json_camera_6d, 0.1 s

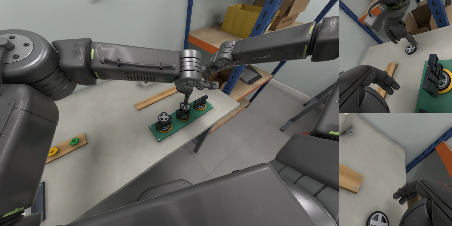R 173 -174 603, 1 60 80, -24 -77 59, 74, tips 13 -4 105, 20 82 105, 5 82 105, -8 34 55, -18 33 50. L 67 -64 467, 1 64 77, -12 77 -63, 57, tips 11 -4 104, 20 -74 106, 5 -74 106, -8 -34 55, -18 -33 50. Base. Camera 1224, 0 -61 -79
{"right": {"position": [0.173, -0.174, 0.603], "rotation": [-0.972, 0.191, -0.137, -0.235, -0.773, 0.589], "gripper": 0.074, "thumb": [0.013, -0.004, 0.105], "index": [0.020, 0.082, 0.105], "middle": [0.005, 0.082, 0.105], "ring": [-0.008, 0.034, 0.055], "little": [-0.018, 0.033, 0.050]}, "left": {"position": [0.067, -0.064, 0.467], "rotation": [0.993, 0.086, -0.079, -0.116, 0.765, -0.633], "gripper": 0.057, "thumb": [0.011, -0.004, 0.104], "index": [0.020, -0.074, 0.106], "middle": [0.005, -0.074, 0.106], "ring": [-0.008, -0.034, 0.055], "little": [-0.018, -0.033, 0.050]}, "base": [0.000, 0.000, 0.000]}

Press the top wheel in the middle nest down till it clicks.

{"right": {"position": [0.174, -0.174, 0.604], "rotation": [-0.972, 0.191, -0.137, -0.235, -0.773, 0.590], "gripper": 0.073, "thumb": [0.013, -0.005, 0.105], "index": [0.020, 0.082, 0.105], "middle": [0.005, 0.082, 0.105], "ring": [-0.008, 0.034, 0.055], "little": [-0.017, 0.033, 0.050]}, "left": {"position": [0.068, -0.064, 0.468], "rotation": [0.993, 0.086, -0.079, -0.116, 0.764, -0.635], "gripper": 0.055, "thumb": [0.014, -0.006, 0.105], "index": [0.020, -0.074, 0.106], "middle": [0.005, -0.074, 0.106], "ring": [-0.008, -0.034, 0.055], "little": [-0.018, -0.033, 0.050]}, "base": [0.000, 0.000, 0.000]}
